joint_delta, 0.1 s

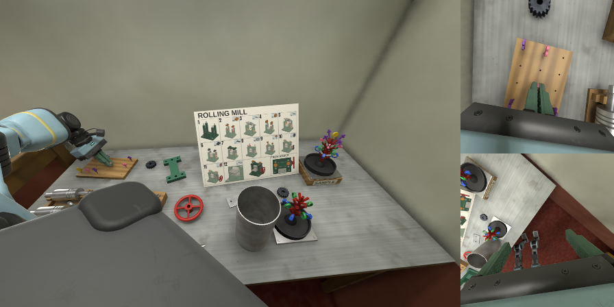R joints 138 37 -82 77 -76 115 -136, 535 -257 384, 0 0 -100, 0 -100 0, 110. L joints 113 96 -115 48 127 -77 -114, 248 779 37, 17 -26 -95, -84 -54 0, 3. Torso joints 425. Base. Head 36 41. Camera 172 50 522, 61 44 -66, 59 -81 0

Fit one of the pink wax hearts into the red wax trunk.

R500501500501500500500500 L505511530513469483516498 B500500500
